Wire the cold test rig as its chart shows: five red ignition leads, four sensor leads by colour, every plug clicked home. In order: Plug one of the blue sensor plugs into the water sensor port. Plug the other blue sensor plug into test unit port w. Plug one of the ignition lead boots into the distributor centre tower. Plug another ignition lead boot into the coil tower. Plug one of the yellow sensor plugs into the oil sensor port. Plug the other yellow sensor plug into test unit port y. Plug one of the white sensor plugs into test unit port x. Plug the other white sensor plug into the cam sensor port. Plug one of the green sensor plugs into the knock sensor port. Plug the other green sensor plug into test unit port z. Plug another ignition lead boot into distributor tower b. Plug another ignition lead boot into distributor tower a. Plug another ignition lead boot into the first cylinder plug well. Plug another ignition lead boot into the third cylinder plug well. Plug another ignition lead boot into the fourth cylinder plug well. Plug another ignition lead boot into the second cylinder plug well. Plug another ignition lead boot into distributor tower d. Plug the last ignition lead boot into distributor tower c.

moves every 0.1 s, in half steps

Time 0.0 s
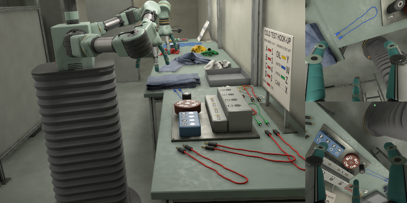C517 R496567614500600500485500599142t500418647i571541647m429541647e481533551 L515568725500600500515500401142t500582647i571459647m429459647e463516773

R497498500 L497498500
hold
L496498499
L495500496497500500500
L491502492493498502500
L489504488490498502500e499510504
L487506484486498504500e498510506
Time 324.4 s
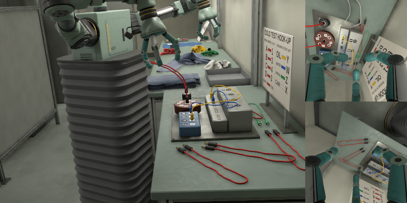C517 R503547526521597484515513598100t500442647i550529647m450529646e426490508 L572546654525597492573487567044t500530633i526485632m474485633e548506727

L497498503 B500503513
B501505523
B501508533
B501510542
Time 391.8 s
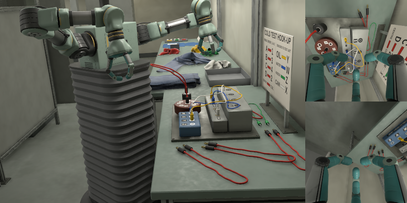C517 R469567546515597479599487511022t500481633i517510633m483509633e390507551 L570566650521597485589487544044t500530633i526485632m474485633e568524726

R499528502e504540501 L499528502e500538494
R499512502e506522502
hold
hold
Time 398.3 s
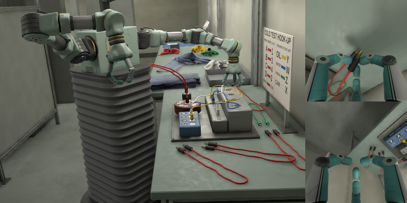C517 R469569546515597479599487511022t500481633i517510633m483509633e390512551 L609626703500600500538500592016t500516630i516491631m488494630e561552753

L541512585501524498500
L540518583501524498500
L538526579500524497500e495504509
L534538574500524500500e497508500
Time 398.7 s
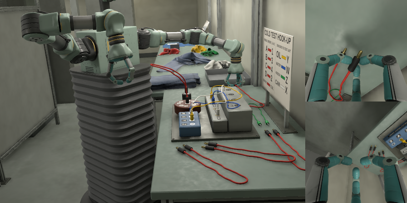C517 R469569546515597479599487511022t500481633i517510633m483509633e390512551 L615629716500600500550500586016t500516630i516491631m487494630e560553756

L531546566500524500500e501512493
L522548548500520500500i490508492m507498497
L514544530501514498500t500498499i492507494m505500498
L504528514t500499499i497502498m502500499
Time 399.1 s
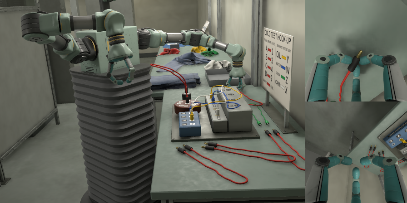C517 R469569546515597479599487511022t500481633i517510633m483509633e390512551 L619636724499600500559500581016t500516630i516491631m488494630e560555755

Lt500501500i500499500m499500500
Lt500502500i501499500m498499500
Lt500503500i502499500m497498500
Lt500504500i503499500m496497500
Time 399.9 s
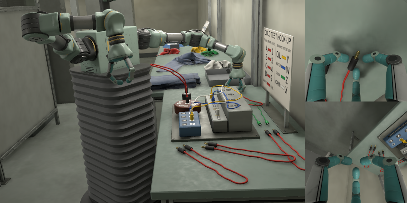C517 R469569546515597479599487511022t500481633i517510633m483509633e390512551 L619639724500600501560500580035t500525632i523487632m478488632e560556755

L497492500
L497476500
L497454500t500495500i496502500m503502500
L498424499t500498500i498501499m502501499
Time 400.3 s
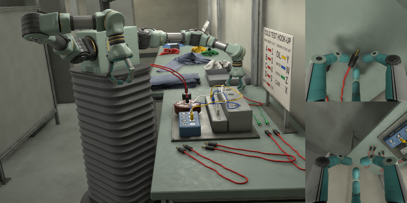C517 R469569546515597479599487511022t500481633i517510633m483509633e390512551 L619635724500600500560500580032t500524632i521488633m479488632e560555755

L497404500t500495498i494503497m506503497
L497420500t500501500i499501500m501501500
L497450500t500497499i495503498m505503498
Lt500499502i500500502m500500502
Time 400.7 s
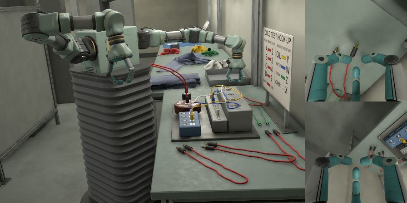C517 R469569546515597479599487511022t500481633i517510633m483509633e390512551 L619624724500600500559500580024t500521632i517490631m483490631e559551758

Lt500498499i497502499m503502499
Lt500501500i501499501m499499501
Lt500500501i501499501m499499501
L496484499t500500501
L496464499
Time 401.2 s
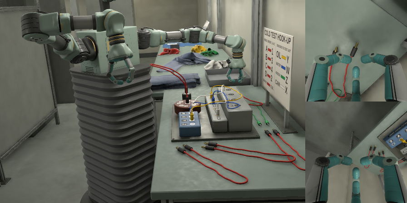C517 R469569546515597479599487511022t500481633i517510633m483509633e390512551 L620623724500600501560500580025t500521633i518490632m483490632e559551758

L492428494498502499500
L489390488497506497500
L481362476497508497500
L472350465497510495500
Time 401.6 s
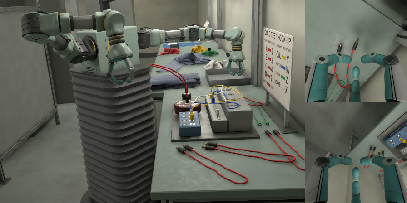C517 R469569546515597479599487511022t500481633i517510633m483509633e390512551 L619612723501600499561500579025t500521633i518490633m482490632e557548760

L462354449497512495500
L452362436497514495500
L443372422497516495500
L436382412495516493500e514466475
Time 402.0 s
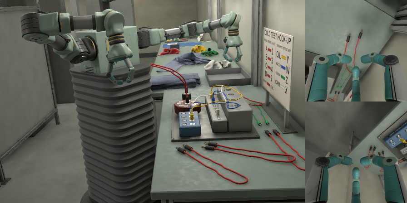C517 R469569546515597479599487511022t500481633i517510633m483509633e390512551 L612587713504600497567499575025t500521633i518489633m482490632e557543760

L429396401496518492500e514460468
L425410394496518492500e519458459
L420424387496518492500e522464453
L415434384496518492500
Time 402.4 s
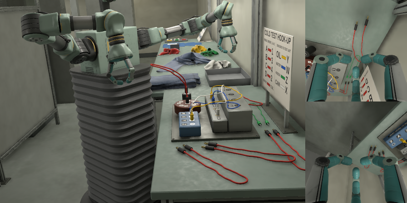C517 R469569546515597479599487511022t500481633i517510633m483509633e390512551 L601572696509599494574497568025t500521633i518489633m482490632e560537755

L412446378495520490500
L412458375495520490500
L410468374495520490500
L409480373496522489500
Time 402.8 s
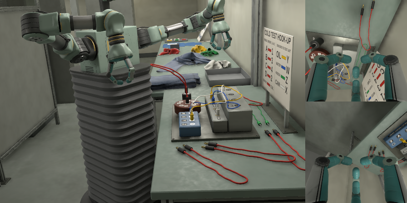C517 R469569546515597479599487511022t500481633i517510633m483509633e390511551 L588564676514599491580494559025t500521633i518489633m482490632e564532745

L409494373496522489500
L410510374498524487500
L420524390496522489500
L439534417496518489500
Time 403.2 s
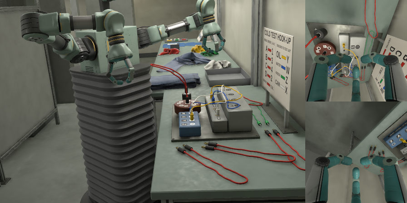C517 R469569546515597479599487511022t500481633i517510633m483509633e390511551 L574565656519597488586489549025t500521633i518489633m482490632e568528730

L460534451495512493500
hold
L493510496498504499500
hold
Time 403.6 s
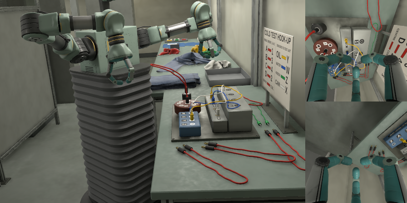C517 R469569546515597479599487511022t500481633i517510633m483509633e390511551 L570570649522597485589487545025t500521633i518489633m482490632e569530725

L499498502
hold
hold
R499488502e506492500 L499486502e500490497
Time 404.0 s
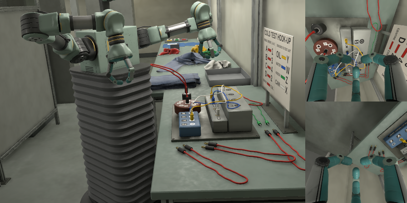C517 R469569546515597479599487511022t500481633i517510633m483509633e390511551 L570570649522597485589487544025t500521633i518489633m482490632e569530725

R499470502e506476500 L499470502e500474497
R499450502e504458501 L497450503e500456497
R499438502e504448501 L497440503e500446494
R497440503e504448498 L497442503e501448496
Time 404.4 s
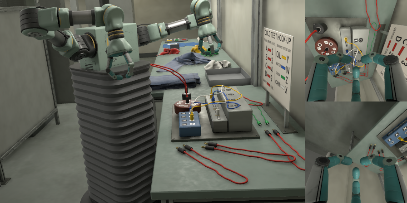C517 R469565546515597479599487511022t500481633i517510633m483509633e390506551 L570565649522597485589487544025t500521633i518489633m482490632e569525725

R497454503e505456497 L499456502e502456494
Re504472495 L497474500
hold
hold
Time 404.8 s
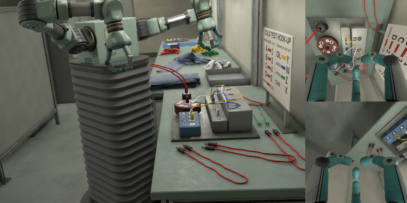C517 R469558546515597479599487511022t500481633i517510633m483509633e390500551 L570558649522597485589487544025t500521633i518489633m482490632e569519725

hold
hold
hold
B500500501
B500498505
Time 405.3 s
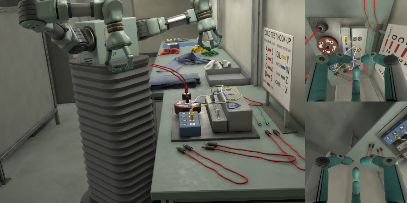C517 R469558546515597479599487511022t500481633i517510633m483509633e390500551 L569558649522597485589487544025t500521633i518489633m482490632e569519725

B500496513
R497498500 B500493522
B501490531
B501487539
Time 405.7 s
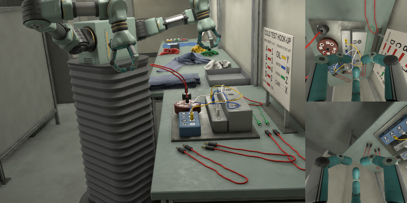C517 R474558546516597480598487515022t500481633i517510633m483509633e395500547 L570558654522597486587487548025t500521633i518489633m482490632e564519730

B501485547
B501483553
B502481560
B502479566
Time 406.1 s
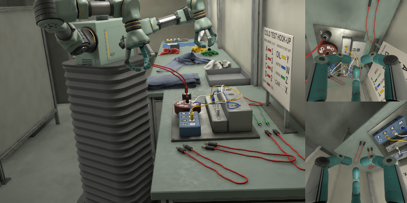C517 R489558548519597482595487530022t500481633i517510633m483509633e411500538 L568558669524597490578487561025t500521633i518489633m482490632e552519743

B502478572
B503476577
B503475582
B503473585
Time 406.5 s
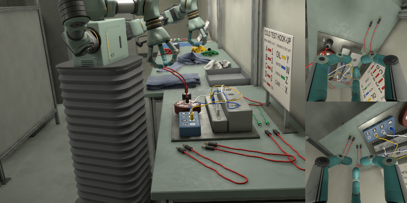C517 R510558555522597487586487549022t500481633i517510633m483509633e436500528 L561558690526597495564487576025t500521633i518489633m482490632e530519759

B503473587
B503472589
B503472590
L499498502 B503471590
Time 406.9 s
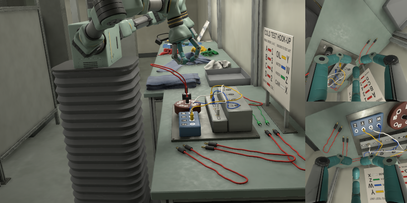C517 R532558569525597492571487569022t500481633i517510633m483509633e467500524 L549558712526597502543487589025t500521633i518489633m482490632e501519771

B504472590
B504472588
B503473586
B503474583
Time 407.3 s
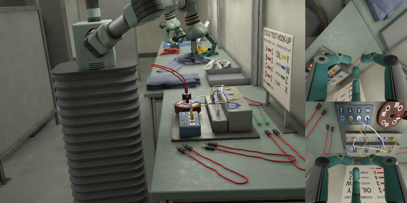C517 R549558584526597498555487583022t500481633i517510633m483509633e498500528 L534558728525597507523487596025t500521633i518489633m482490632e471519776

B503476579
B502477574
B502478569
B502480563
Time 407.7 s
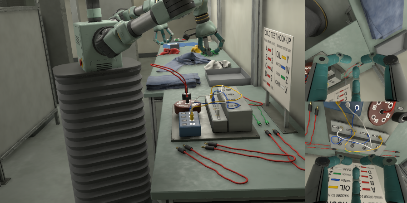C517 R562558606525597504533487593022t500481633i517510633m483509633e523500537 L513558741523597513499487599025t500521633i518489633m482490632e444519774

B502482556
B501485549
B501487542
B501489534
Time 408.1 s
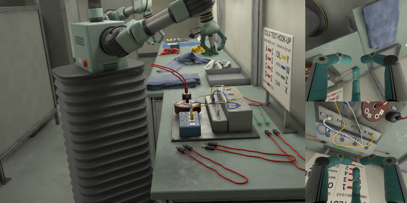C517 R567558618525597507521487597022t500481633i517510633m483509633e538500546 L501558746521597516486487598025t500521633i518489633m482490632e427519769

B500492526
B500495517
B500497509
hold
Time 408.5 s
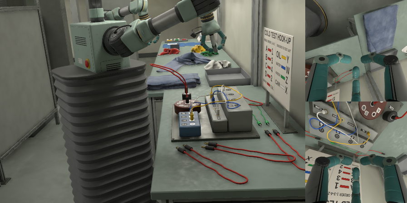C517 R569558625524597509514487598022t500481633i517510633m483509633e544500550 L494558748520597517480487597025t500521633i518489633m482490632e420519766

hold
hold
hold
R505482494497496500500
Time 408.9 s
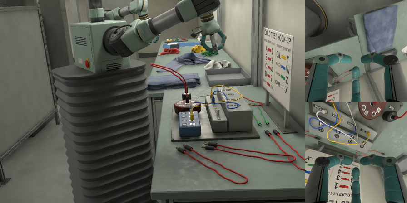C517 R569558625524597509514487598022t500481633i517510633m483509633e544500550 L494558748520597517479487597025t500521633i518489633m482490632e420519766

R516466485496490502500
R544456464492480501500
R571458445490472502500
R593478427487468502500
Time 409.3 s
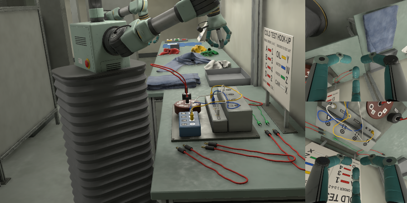C517 R576552620522597507503492600022t500481633i517510633m483509633e543500548 L494558748520597517480487597025t500521633i518489633m482490632e420519766

R605500419486466504500
R607526417486466504500
R604544420486468504500
R596564424489470504500
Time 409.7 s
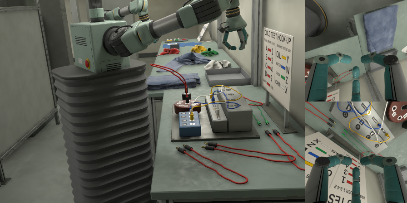C517 R594556607518598504485499599022t500481633i517510633m483509633e545507545 L494558748520597517480487597025t500521633i518489633m482490632e420519766

R591578430489472504500
R581594435490474502500
R572606443492476501500
R563618451492478501500
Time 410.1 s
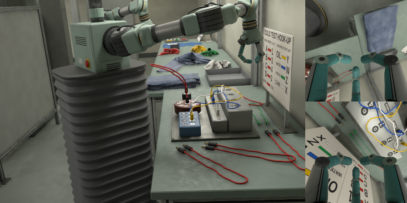C517 R607572597515599502471503596022t500481633i517510633m483509633e548517546 L494558748520597517480487597025t500521633i518489633m482490632e420519766

R551626459493480502500
R541634467494482500500e519560521
R532638475494484500500e514564520
R523640483496488499500e515566523
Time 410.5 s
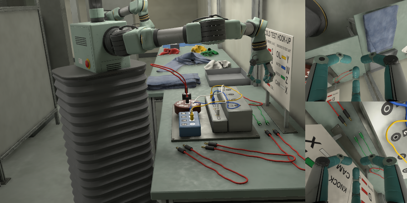C517 R615594591514599499461506592022t500481633i517510633m483509633e550527548 L494558748520597517480487597025t500521633i518489633m482490632e420519766

R515638489497490500500e514566527
R506620492
R503592497
R498552499
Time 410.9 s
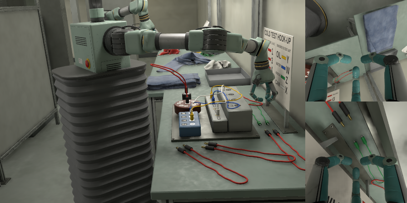C517 R617613590513599499458507591022t500481633i517510633m483509633e552536551 L494558748520597517480487597025t500521633i518489633m482490632e420519766

hold
hold
R497498500
hold
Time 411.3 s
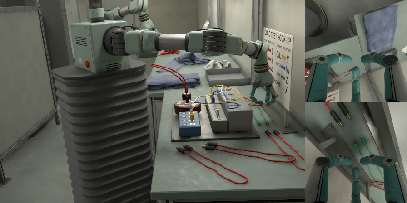C517 R616615590514599499458507591022t500481633i517510633m483509633e552538551 L494558748520597517480487597025t500521633i518489633m482490632e420519766

hold
R502520510
R507544519500502500500
R511566527
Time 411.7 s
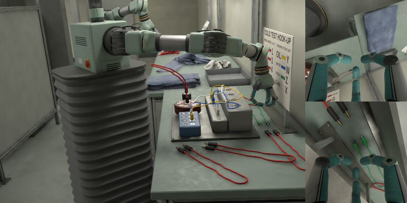C517 R617619592514599499458507591022t500481633i517510633m483509633e553540553 L494558748520597517480487597025t500521633i518489633m482490632e420519766

R514572530501504498500
R514574530
R512572529501504498500
R507564519
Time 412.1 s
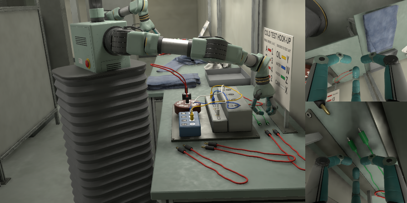C517 R620631597514599499460506592022t500481633i517510633m483509633e554547562 L494558748520597517480487597025t500521633i518489633m482490632e420519766

R502552510
R499536502
R497524500t500504500i496498500m504498500
R494514500t500505500i495497500
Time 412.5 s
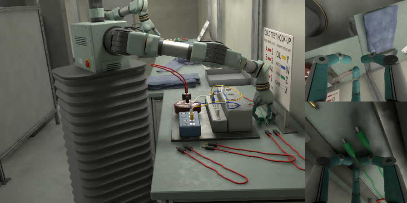C517 R620637597514599499461506592021t500482633i516509633m484509633e555552566 L494558748520597517480487597025t500521633i518489633m482490632e420519766

R493506502t500505500m504498500
R492502501t500504500i495497500m504498500
R490502499t500504500i495498500m504498500
Rt500500499i499500500m501500500
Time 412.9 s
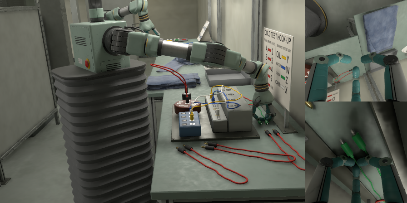C517 R619638598514599499461506592008t500488633i510506633m490506633e554553566 L494558748520597517479487597025t500521633i518489633m482490632e420519766

Rt500503498i495498497m504497497
R496492499t500507496i491495494m509495494
R495478496t500510494i487493490m513493490
R496458486i489494491m511494492
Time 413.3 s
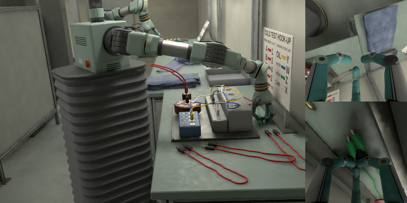C517 R619638598514599499461506592003t500491631i508504631m492505631e554552565 L494558748520597517480487597025t500521633i518489633m482490632e420519766

R493442471i489494492e499464467
R490430444e494454448
R485430419
R484442392t500507496
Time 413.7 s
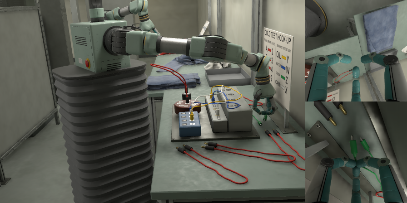C517 R618627589514599499461506592002t500491631i507504631m492505631e553545556 L494558748520597517480487597025t500521633i518489633m482490632e420519766

R484458376
R483474365i490494493m510494493
R483484362t500506496i491495493m509494493
R479492364500502500500t500506497i491495494m509495494
